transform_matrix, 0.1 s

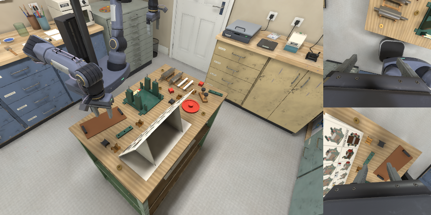R 488 -424 212, -1 0 -100, -93 -38 1, 52. L 322 310 308, 0 0 -100, 0 -100 0, 110. Base. Camera 921 -712 777, -29 60 -74, 88 47 4
right matrix: 0.380 -0.925 -0.010 0.488 -0.925 -0.380 0.001 -0.424 -0.004 0.009 -1.000 0.212; gripper: 0.052
left matrix: 1.000 -0.001 -0.002 0.322 -0.001 -1.000 -0.001 0.310 -0.002 0.001 -1.000 0.308; gripper: 0.110
base: 0.000 0.000 0.000

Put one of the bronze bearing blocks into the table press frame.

right matrix: 0.162 -0.987 -0.002 0.516 -0.987 -0.162 0.003 -0.445 -0.003 0.001 -1.000 0.175
left matrix: 1.000 0.000 -0.001 0.322 0.000 -1.000 -0.001 0.310 -0.001 0.001 -1.000 0.308
